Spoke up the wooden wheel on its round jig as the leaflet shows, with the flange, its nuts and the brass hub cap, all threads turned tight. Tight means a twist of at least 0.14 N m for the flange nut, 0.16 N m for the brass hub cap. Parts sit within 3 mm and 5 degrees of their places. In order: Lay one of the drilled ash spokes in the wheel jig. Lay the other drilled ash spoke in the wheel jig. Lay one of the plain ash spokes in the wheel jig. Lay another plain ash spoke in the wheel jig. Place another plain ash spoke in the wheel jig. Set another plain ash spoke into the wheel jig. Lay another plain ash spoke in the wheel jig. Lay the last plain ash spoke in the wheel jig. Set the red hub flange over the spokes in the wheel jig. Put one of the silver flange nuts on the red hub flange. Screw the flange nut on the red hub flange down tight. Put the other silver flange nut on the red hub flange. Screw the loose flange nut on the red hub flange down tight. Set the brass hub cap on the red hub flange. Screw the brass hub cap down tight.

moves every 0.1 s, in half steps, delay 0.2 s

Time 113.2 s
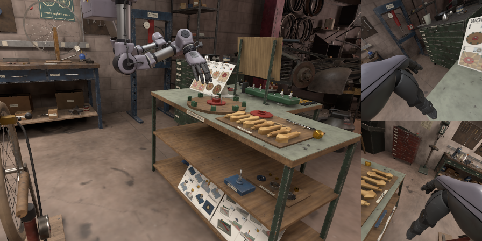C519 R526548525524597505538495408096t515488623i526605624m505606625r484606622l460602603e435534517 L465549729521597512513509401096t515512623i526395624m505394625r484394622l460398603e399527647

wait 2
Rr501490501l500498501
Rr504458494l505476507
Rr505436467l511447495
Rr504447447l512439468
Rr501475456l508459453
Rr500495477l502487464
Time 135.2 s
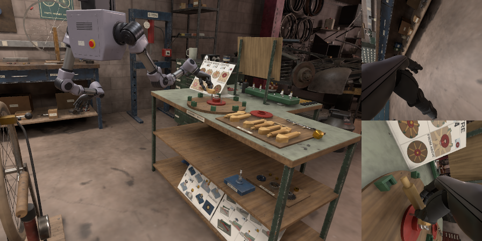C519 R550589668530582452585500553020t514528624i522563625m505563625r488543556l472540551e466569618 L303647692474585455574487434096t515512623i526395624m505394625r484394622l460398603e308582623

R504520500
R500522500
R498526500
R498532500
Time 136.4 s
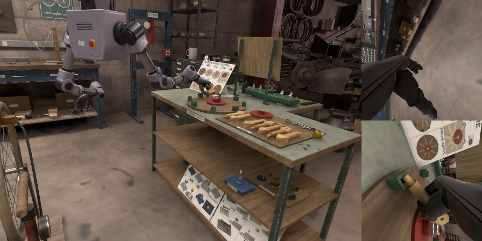C519 R551601668532581450584500554000t515544620i521553622m505550621r488543555l472540551e465570616 L304647692474585455574487434096t515512623i526395624m505394625r484394622l460398603e308582623

Rt504521490
Rt504522490i499490496m500493497
Rt504523489i499489495m500492496
R498508496
R498498496
R498486498
R498466498
R499450494500502502500i499488495
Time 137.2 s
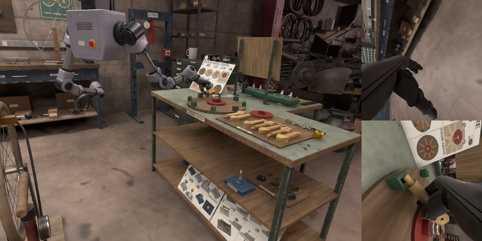C519 R551601667532581450584500554000t515544621i521552623m505549622r488543556l472540551e465571616 L304647692474585455574487434096t515512623i526395624m505394625r484394622l460398603e308582623

R493442477501502512500
R485444453503502524500
R478460434504504532500m500491496
R475480426502504536500
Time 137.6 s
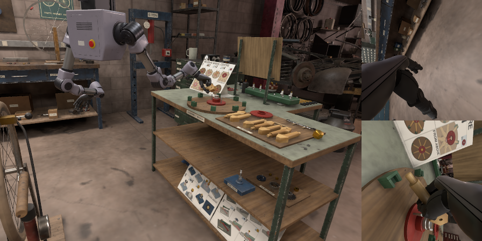C519 R550592665528582451585503553000t515545621i521553623m505549622r488543556l472540551e466570616 L303647692474585455574487434096t515512623i526395624m505394625r484394622l460398603e308582623

R475492426502504538500i499487495
R476496428502504538500m500491495
R476500430504504538500t504523489
R476504428504506538500i499486494
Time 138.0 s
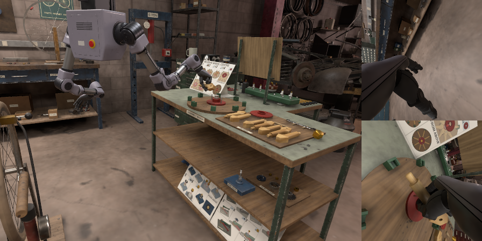C519 R544587651508588453583521552000t515545621i521553624m505549622r488543556l472540551e473571605 L303647692474585455574487434096t515512623i526395624m505394625r484394622l460398603e308582623

R477508426504506538500
R477516426504504538500t504524488m500490495
R478532432504504536500
R479548442504504532500
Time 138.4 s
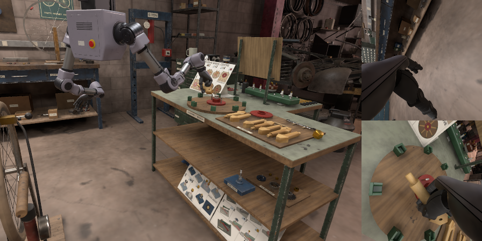C519 R538588637484588455577540550000t515544621i521553624m505549622r488543556l472540551e483568588 L303647692474585455574487434096t515512623i526395624m505394625r484394622l460398603e308582623

R486548463502504520500
R494540485
R498524498
R500510500
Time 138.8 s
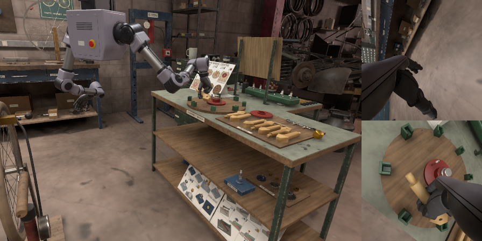C519 R534596626465584458568554550000t515544621i521553624m505549623r488543556l472540551e490563569 L303647692474585455574487434096t515512623i526395624m505394625r484394622l460398603e308582623

hold
hold
hold
hold
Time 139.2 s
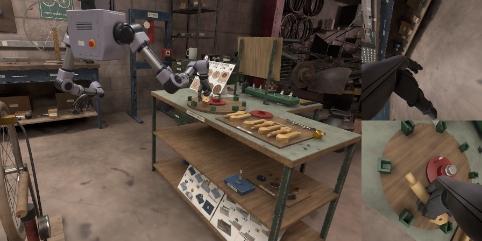C519 R533599625464584458568554550000t515544621i521553624m505549623r488543556l472540551e489564568 L303647692474585455574487434096t515512623i526395624m505394625r484394622l460398603e308582623

R507508505500496500500
R513514509498494502500
R515516510498494502500
R515516508498494502500
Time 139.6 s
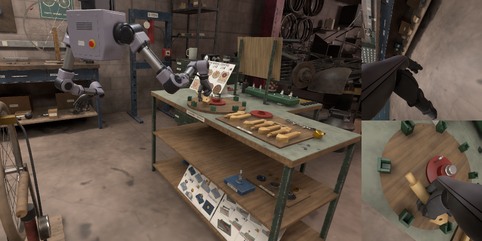C519 R534599625465584458567554550000t515544621i521553624m505549623r488543556l472540551e488564569 L303647692474585455574487434096t515512623i526395624m505394625r484394622l460398603e308582623

R511518507
R506518503498498500500t503518492i499489496m500492496
R502512502498498500500t501506498i500496499m500497499
Rt500499500i500501500m500501500
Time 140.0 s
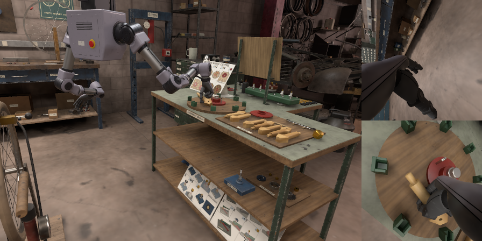C519 R537603627465582455564556552000t515544621i521553624m505549623r488543556l472540551e488565574 L303647692474585455574487434096t515512623i526395624m505394625r484394622l460398603e308582623

hold
Rt500500499
Ri500501500m500501500
Rt500498500i500503500m500503500
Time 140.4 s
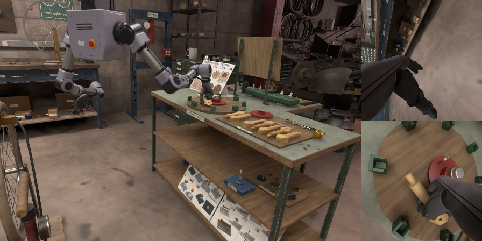C519 R537604627465582454564557552000t515542622i521554624m505550623r488543556l472540551e487566576 L303647692474585455574487434096t515512623i526395624m505394625r484394622l460398603e308582623

Rt500491501i501508500m500511500r500499502l500499502
Rt500486502i501512501m500517501r500498506l501498505
Rt500483502i501514501m500518501r500497507l501497506
Rt500485502i501516501m500516502r500498506l500499505
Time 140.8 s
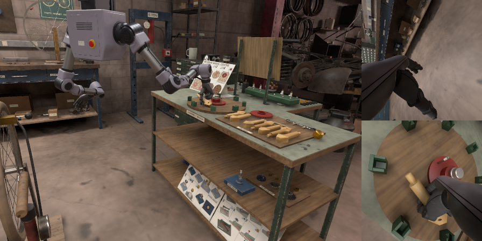C519 R537604627465582454564557552001t515540622i521557624m505554623r488543556l472540551e487566576 L303647692474585455574487434096t515512623i526395624m505394625r484394622l460398603e308582623

Rt500491501i502516501m500516503r500500505l500500504
Ri502517502m500516504r500500503
Ri502517502m500516503r500500503l500500502
Rt500499500i502518502m500517503r500500502
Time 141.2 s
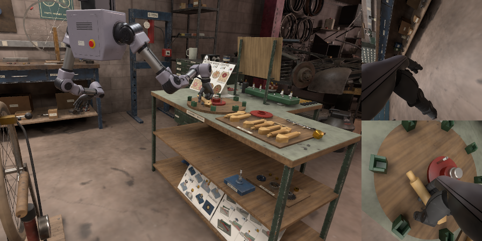C519 R537604627465582454564556552029t515522624i522565623m505565623r489540564l473538558e487566575 L303647692474585455574487434096t515512623i526395624m505394625r484394622l460398603e308582623

Ri502519503m500517503r500500502
Ri502520503m500518503
R502506504i502521502r500500499
R502506504i502522502m500518503r500500499
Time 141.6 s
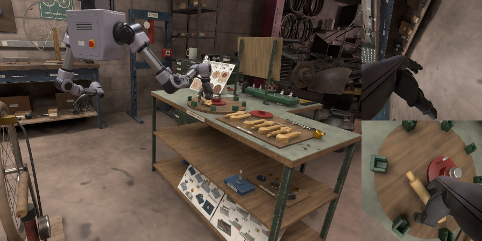C519 R537603627466582454564556552033t515521624i522568623m505569624r489540567l473538559e487566575 L303647692474585455574487434096t515512623i526395624m505394625r484394622l460398603e308582623

R502506504i502523501
R502504502i502524501m500517502
R502504504i502524501m500517502
R502504504i502523501m500516502
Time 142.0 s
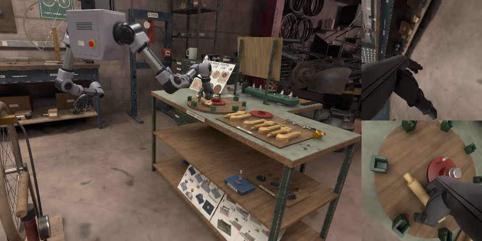C519 R537603627465582454564556552035t515521624i522569624m505572625r489540566l473538559e488566575 L303647692474585455574487434096t515512623i526395624m505394625r484394622l460398603e308582623

R500504504i502523500
R500502504i502523500m500513502
Ri502522500m500511502
R502502504m500509502
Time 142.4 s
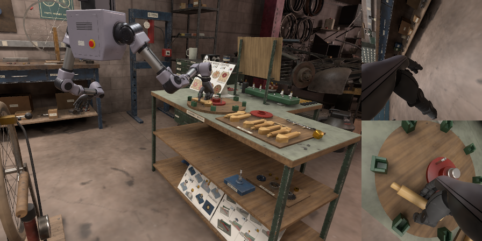C519 R537602627465582454564557552040t515520624i523573625m505577625r489540566l473538559e488565575 L303647692474585455574487434096t515512623i526395624m505394625r484394622l460398603e308582623

R505488507i502519500m500507501
R507474509500502500500m500505501
R507472509498508500500i501512499m500495499
R505478506494514501500i501508498m500498498
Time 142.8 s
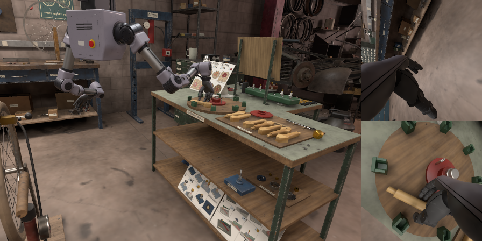C519 R537601627465582454564556552048t515520624i524582626m505584627r489540566l473538559e488565576 L303647692474585455574487434096t515512623i526395624m505394625r484394622l460398603e308582623

R502488502490522501500t500502500i500495500m500494498
R502496502488530499500i499489500m500493499
R504504500488534499500i499485501m500494500
R506506499490526501500i499487500m500495500
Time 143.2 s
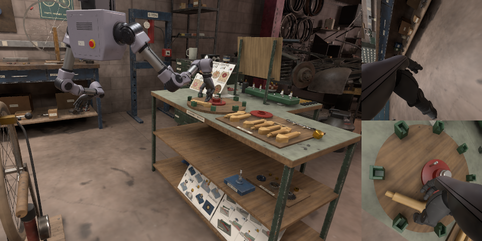C519 R538596629461580455568558544054t515520624i525596625m505582626r489540566l473538559e490564580 L303647692474585455574487434096t515512623i526395624m505394625r484394622l460398603e308582623

R504504498i499489500m500495500
Rt500497500i499493500m500499500
Rt500507499i500498500m500496499r500500499l500500499
Rt500499500i500499500m500499500r500501500l500500501
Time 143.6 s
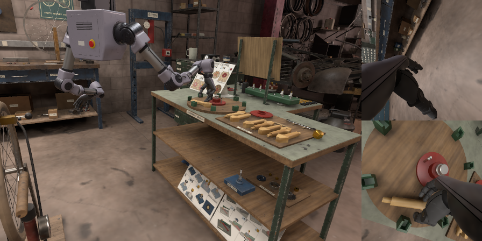C519 R539596629452577458574561527039t515522624i523578625m505574625r489540566l473538559e489564585 L303647692474585455574487434096t515512623i526395624m505394625r484394622l460398603e308582623

Rt500501500i500496500r500500501l500500501
R500500500500500498500t501505499i500494499m500496499r500500499l500500499
R498500500499496494500t500499501i500499500m500499500r500499500l500500499
R496500500499490488500t500499500i500499500
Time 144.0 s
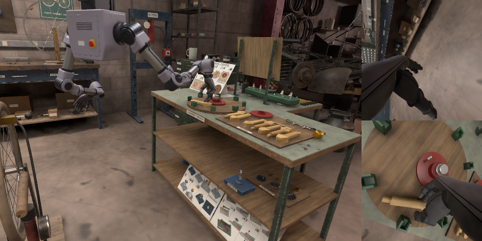C519 R539596629453577457574561528035t515523624i523574625m505572625r489540566l473538560e489564585 L303647692474585455574487434096t515512623i526395624m505394625r484394622l460398603e308582623

R494500501498482480500t499496501m500502501r500500501l500500501
R492500501497478474500t500498500
R490502499499476472500
R490500499501474470500
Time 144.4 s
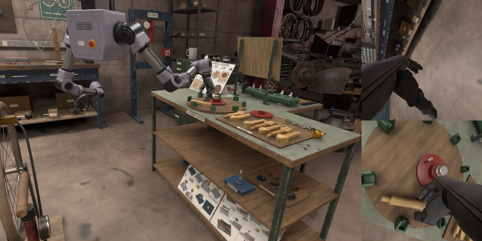C519 R539596629462580454577555532033t515523624i523572625m505571625r489540566l473538559e487566584 L303647692474585455574487434096t515512623i526395624m505394625r484394622l460398603e308582623

R490500497501474472500
R490502497503474471500
R492502497505474471500
R492502497505474471500
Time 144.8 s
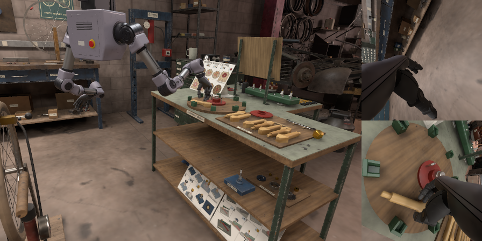C519 R538596628488585449580538546034t515522624i523571625m505571625r489540566l473538560e479572580 L303647692474585455574487434096t515512623i526395624m505394625r484394622l460398603e308582623

R492502497507474471500
R492502497509474471500
R491502495509474473500
R491502495509476475500
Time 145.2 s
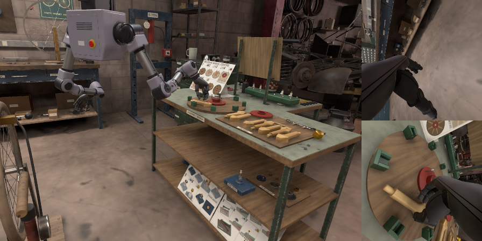C519 R537597628516587453576520562034t515522624i523571625m505571625r489540566l473538560e471576571 L303647692474585455574487434096t515512623i526395624m505394625r484394622l460398603e308582623

R494502497508484481500
R496502498505490489500
hold
R502500500502496498500
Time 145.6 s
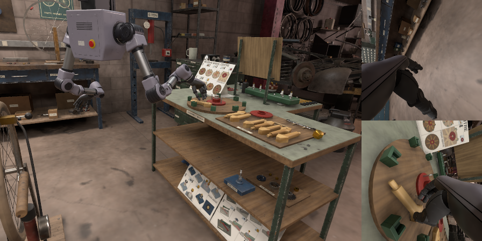C519 R536597627538584462567503574034t515522624i523571625m505571625r489540566l473538560e465577559 L303647692474585455574487434096t515512623i526395624m505394625r484394622l460398603e308582623

R500500498502498498500
R500502498502498498500
hold
R500500500
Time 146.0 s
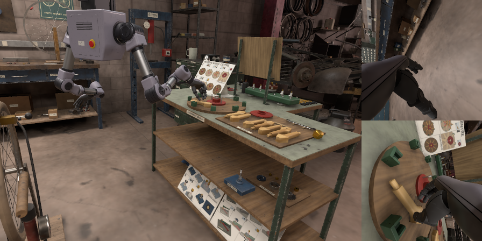C519 R536597627541584465564500576034t515522624i523571625m505571625r489540566l473538560e465576557 L303647692474585455574487434096t515512623i526395624m505394625r484394622l460398603e308582623

hold
hold
R500514500
R500528500
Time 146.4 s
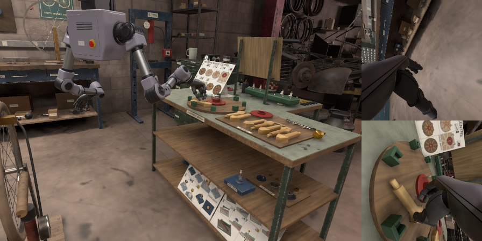C519 R536597627542584465564500577034t515522624i523571625m505571625r489540566l473538560e465576556 L303647692474585455574487434096t515512623i526395624m505394625r484394622l460398603e308582623

R500536500
R500532500
R500520500
hold
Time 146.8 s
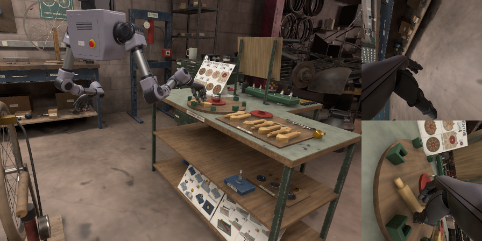C519 R536601627542584465564500577034t515522624i523571625m505571625r489540566l473538560e463577556 L303647692474585455574487434096t515512623i526395624m505394625r484394622l460398603e308582623

hold
Rt500501500i500499500m500498500
Rt500505500i500496500m500495500
Rm500495500
Ri500496500m500495500
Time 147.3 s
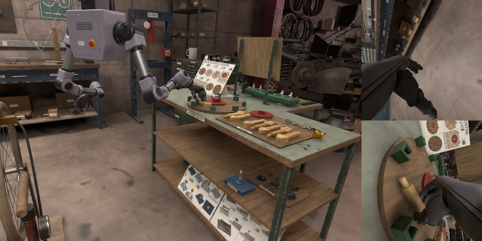C519 R536604627542584465564500577034t515522624i523571625m505571625r489540566l473538560e461578557 L303647692474585455574487434096t515512623i526395624m505394625r484394622l460398603e308582623

Rt500504500i500496500m500495500
Ri500496500m500497500
Rt500499500i500496500m500500499
Rt500505499i500498499m500496498
Rt502518495i499492498m500490496r500500497l500500498
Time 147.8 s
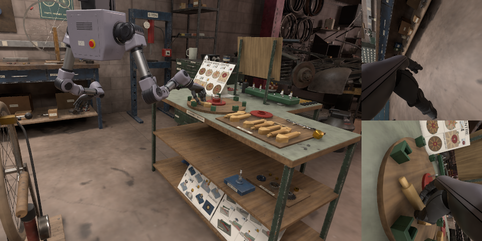C519 R536604628542584465564500577024t515527624i522565625m505565626r489540566l473538560e461578556 L303647692474585455574487434096t515512623i526395624m505394625r484394622l460398603e308582623

Rt503531489i499487496m500485494
Rt504534486i499485495m500483493r500500497l500500497
Ri499484494r500500497
Rm500483493r500500497l500500498
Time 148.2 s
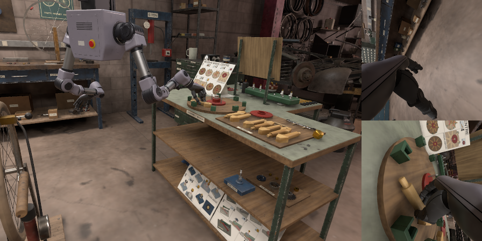C519 R536604627542584465564500577021t515528624i522564625m505564625r489540564l473538558e461578556 L303647692474585455574487434096t515512623i526395624m505394625r484394622l460398603e308582623

Rr500500497l500500498
Rr500500497l500500498
R500498500
R500482500r500501497l500501498
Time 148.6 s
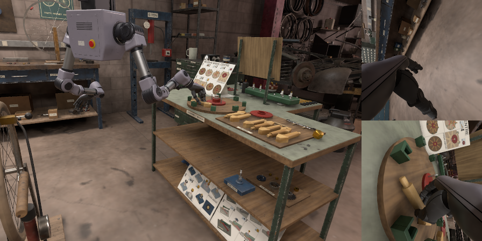C519 R536604627542584465564500577020t515529624i522564625m505564625r489540560l473538556e461578556 L303647692474585455574487434096t515512623i526395624m505394625r484394622l460398603e308582623

R500462502
R505436507500502500500
R508422517500506500500r500501499l500501498
R517426544500512500500
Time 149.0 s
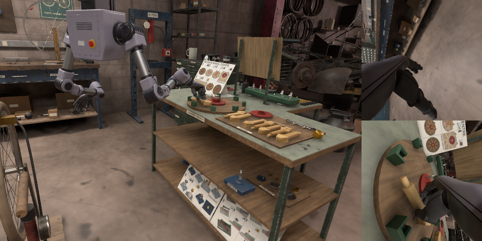C519 R536599628542584465564500577020t515529624i522564625m505564625r488541557l473539553e463577556 L303647692474585455574487434096t515512623i526395624m505394625r484394622l460398603e308582623

R524440570500516500500
R528464589500520500500r500501499l500501499
R531480597498522500500
R533494599498524500500
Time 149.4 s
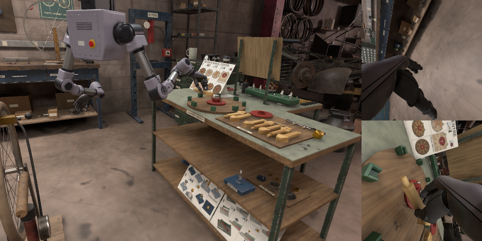C519 R540585638539584462571499571020t515529624i522564625m505564625r488542557l472539552e467578572 L303647692474585455574487434096t515512623i526395624m505394625r484394622l460398603e308582623

R534498601500522498500
R533506597500520498500
R528512585500516498500
R519522558500510498500
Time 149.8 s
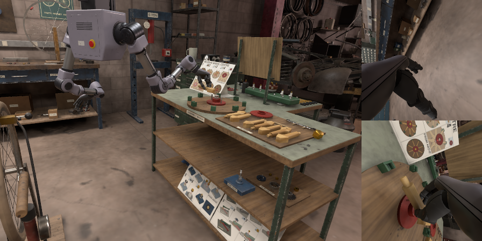C519 R547584657532584456581500558020t515529624i522564625m505564625r488543556l472540551e466575603 L303647692474585455574488434096t515512623i526395624m505394625r484394622l460398603e308582623

R507528527500504498500
R501524508
hold
hold
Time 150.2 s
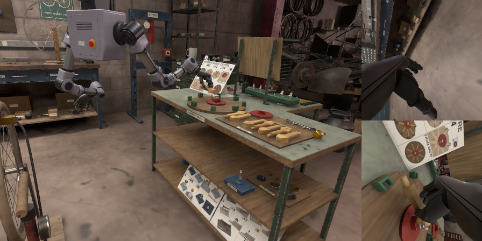C519 R550588667529584453585500552020t515529624i522564625m505564625r488543556l472540551e467569617 L303647692474585455574487434096t515512623i526395624m505394625r484394622l460398603e308582623

hold
hold
R500502500
hold
hold
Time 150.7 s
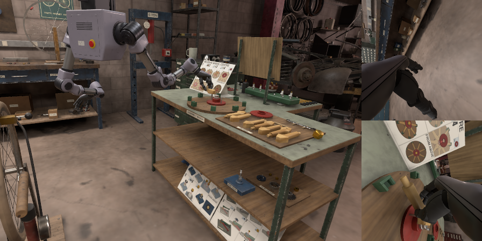C519 R550588667529584454585500553020t515529624i522564625m505564625r488543556l472540551e466569617 L303647692474585455574487434096t515512623i526395624m505394625r484394622l460398603e308582623

R500502500498498496500
R500504500495498493500
R500506500
R500506500
